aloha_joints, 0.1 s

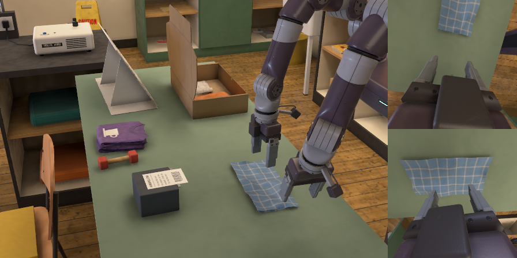R joints -22 56 4 98 -1 22 15, 452 -31 95, 0 -1 -100, 15 -99 1, 76. L joints 15 42 23 92 39 35 -140, 455 213 129, 1 -37 -93, -100 0 -1, 69. Torso joints 816. Base. Camera 926 1085 815, -20 -86 -47, -97 23 -1
[0.263, 0.734, 0.397, 1.604, 0.678, 0.606, -2.441, 0.73, -0.387, 0.981, 0.065, 1.707, -0.025, 0.391, 0.262, 0.81, 0.816, 0.000, 0.000, 0.000]

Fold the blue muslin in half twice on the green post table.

[0.294, 0.732, 0.401, 1.603, 0.688, 0.637, -2.478, 0.73, -0.406, 0.978, 0.068, 1.708, -0.026, 0.392, 0.383, 0.85, 0.816, 0.000, 0.000, 0.000]
